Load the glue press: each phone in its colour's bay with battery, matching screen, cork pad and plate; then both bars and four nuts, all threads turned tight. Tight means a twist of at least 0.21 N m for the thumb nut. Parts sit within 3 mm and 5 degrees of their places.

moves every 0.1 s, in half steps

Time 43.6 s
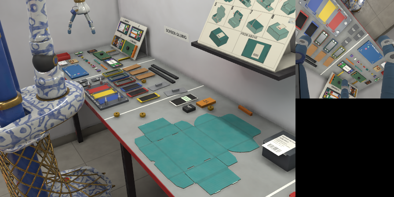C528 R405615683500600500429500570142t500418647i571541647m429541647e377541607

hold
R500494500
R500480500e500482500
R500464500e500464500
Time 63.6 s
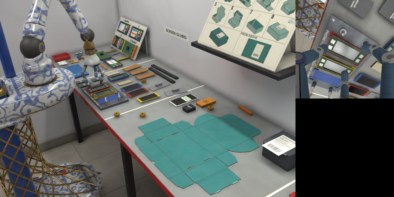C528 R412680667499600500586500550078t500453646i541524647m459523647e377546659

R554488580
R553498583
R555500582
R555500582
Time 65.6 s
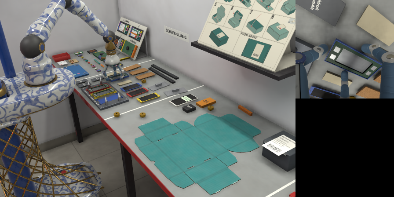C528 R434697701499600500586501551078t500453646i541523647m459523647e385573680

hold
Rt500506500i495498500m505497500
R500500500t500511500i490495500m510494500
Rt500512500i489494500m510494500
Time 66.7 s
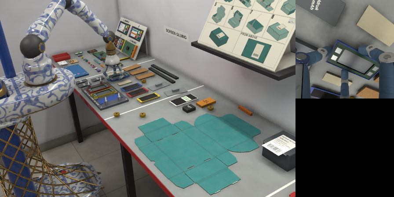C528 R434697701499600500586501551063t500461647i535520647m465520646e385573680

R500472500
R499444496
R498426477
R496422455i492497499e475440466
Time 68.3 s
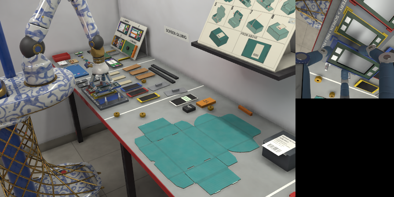C528 R428684632499600500586500551063t500461647i535521647m465520646e397545643

R497558456
R498552484
R499530498
hold
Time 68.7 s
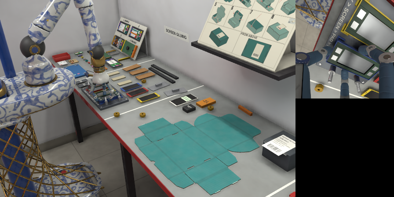C528 R428693629499600499586501551063t500461647i535521647m465520646e410550635

hold
hold
R503504501
R503508501502502499500
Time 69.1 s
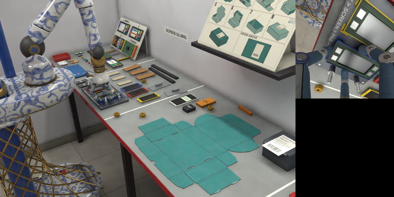C528 R428693629499600500586501551063t500461647i535521647m465520646e411551635

R502508499
R500506500502500499500
hold
R500500500
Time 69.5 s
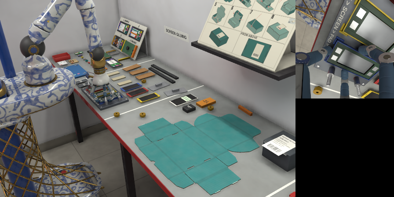C528 R428694629500600501586500551063t500461647i535520647m465520646e413552632

hold
Ri492497498m509497499
Rt500504499i494498499m506498499
Rt500501500i498499500m502499500
Rt500499500i501500500m499500500
Rt500498500
Rt500498500i502501500m498501500
Rt500498500i502501500m498501500
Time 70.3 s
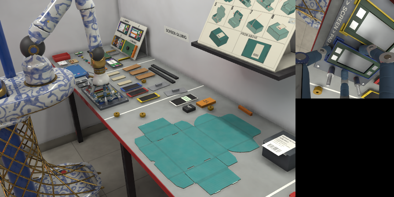C528 R428694629500600501586500551067t500459647i537521647m464520647e413552632

Rt500496500i504503500m496503500
Rt500497500
Ri502502500m496502500
Rm497502500
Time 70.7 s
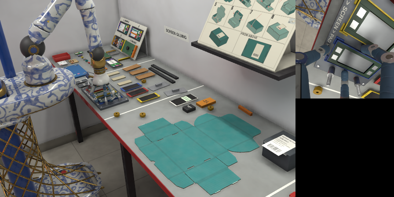C528 R428694629500600501586500551074t500456647i539523647m460523646e413552631

R500498500m499500500
R500482500i502501500m501500500
R498462501i501500500m502499500
R494442506t500499500i500499500
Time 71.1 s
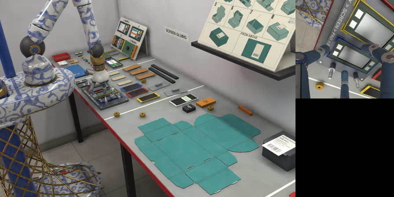C528 R428689629500600501586500551075t500456647i540524647m460523647e408549635

R490432514i499499500
R479448529
R469472539e443484531
R480490528
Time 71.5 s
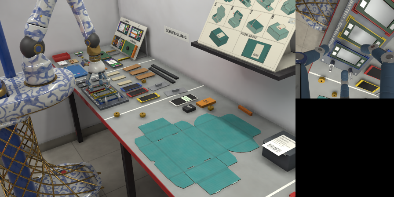C528 R423679635500600501586500551074t500455647i540523647m461523647e393542641

R493498511
R500500500
hold
hold
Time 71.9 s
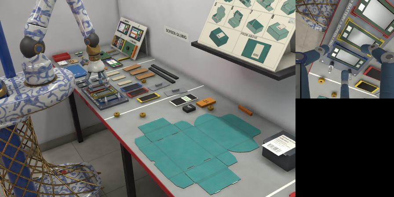C528 R423679636500600501586500551074t500455647i539523647m461523647e392541643

Rt500494501i504502501m496503501
Rt500485503i514508503m485509503
Rt500472502i525514501m478512502
Rt500472500i526515499m473515499
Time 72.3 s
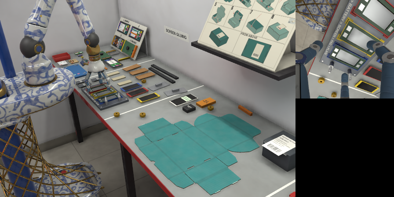C528 R423679636500600501586500551103t500440650i552530650m448530649e392541643

Rt500478497i519511497
Rt500490497m489507497
Rt500495498
hold
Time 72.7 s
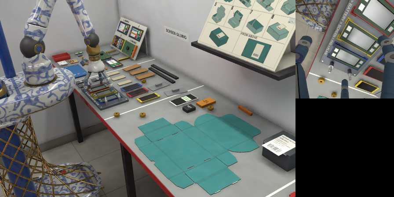C528 R423679636500600501586500551142t500419647i570540647m430541647e392541643

hold
R486500520t500505500i498499500m503498500
R470500541t500513500i493496500m508495500
R462498548t500513500i490494500m511494500
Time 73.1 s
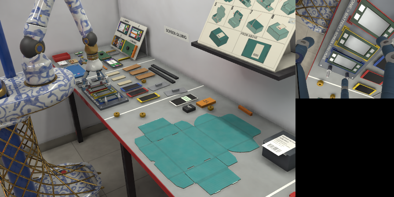C528 R418679642500600500586500551133t500427647i566538647m435538647e389541644

R463498550t500510500i491495500m510494500
R461500550t500506500i491495500m510494500
R461500550t500504500i491495500m510494500
R461500550t500504500i491495500m510494500
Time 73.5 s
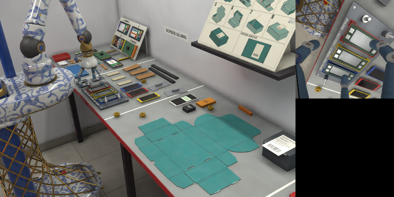C528 R410679652500600500586500551109t500436647i555531647m447530647e381541649

R461500552t500505500i491495500m510494500
R463498551t500507500i491495500m510494500
R461498552t500508500i491495500m510494500
R461500550t500508500i491495500m510494496
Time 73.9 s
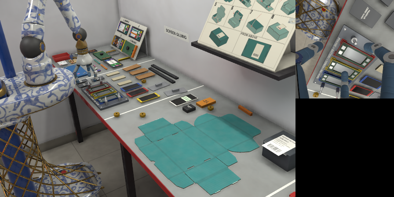C528 R401679664500600500586500551087t500444647i544526647m459524647e372541654

R463500550t500508500i490494496m510494492e453508523
R463498550t500508500i490494493m508496492e452510521
R461500552499500503500t500508500i490494490m504498494e457510517
R463506550t500511495i496497494m503499496e466512519
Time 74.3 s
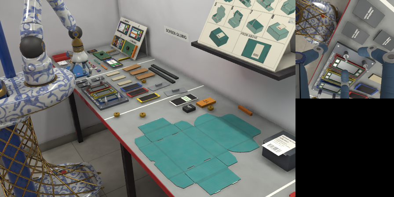C528 R393679675499600499586501551063t500453647i532518639m469518638e362543659

R464514547t500512491i497499496e472516523
R470528541t500508495i498499498m503498498
R477544530t500503502i494497497m505496498
R487550517t500500499i500500499m499500500
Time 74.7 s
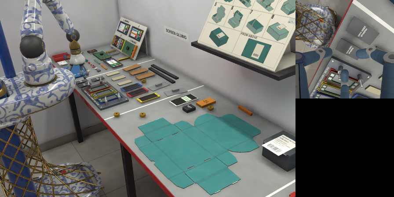C528 R387687683499600499586501550051t500463642i528516636m472516635e359549666

R496546506t500502497i500500499m499500500
R500528500t500503496i498499499m502499499
Rt500501496i502501500m499501500
Rt500500498i502501501
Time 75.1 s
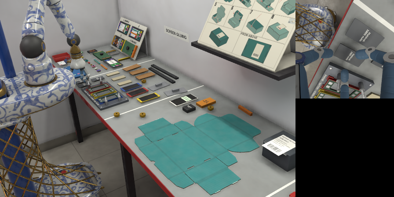C528 R387692683499600499586501551050t500465637i528516635m472516635e363553670

Rt500500498
Rm498501501
hold
R500506500499498498500
R500520500
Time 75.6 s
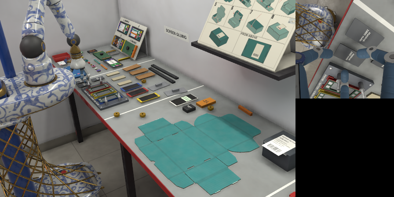C528 R387693683500600499586501551053t500465636i530517636m470517636e363553670

R500528500
R502524499
R499516498t500502499i498499500m502499500
R499510498t500504498i496497499m505497499
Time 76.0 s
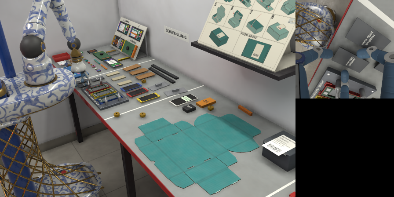C528 R387698683500600499586501551053t500466636i530517636m470517636e368557673

R500506500t500502498i499500500m501500500
R501504502t500502499i497499499m502499499
Ri498499499m502499499
R500502500
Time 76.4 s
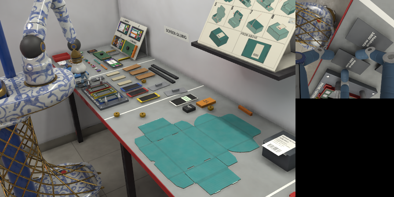C528 R387699683500600499586501551046t500469634i527516635m473516635e369557673

Rt500499499i501500498m499500498
Rt500505498i497498497m503498497
Rt500510499i493496498m507496498
Ri491495499m509495499
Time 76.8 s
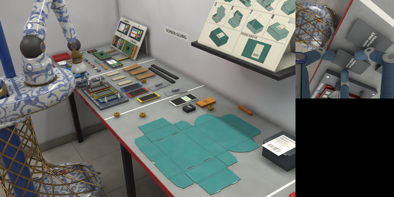C528 R387699683500600499586501551042t500471633i525515633m474515633e370558673

Rt500502499i498499499m502499499
Rt500501498i495498496m505499496
hold
Rm505499497
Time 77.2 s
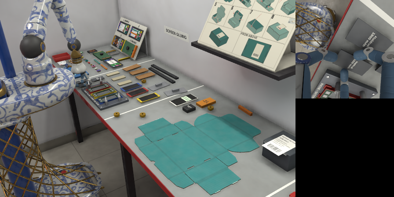C528 R387699683500600499586501551038t500475632i525513633m475513633e370558673

hold
hold
R500484500m504499498
R500466500
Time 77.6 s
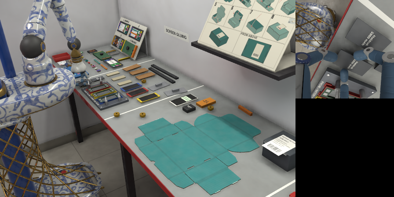C528 R387697683500600499586501551038t500475632i525513633m475513633e368557673

R501446497
R505432492i495499498
R523428475499500503500
R541434455496500506500
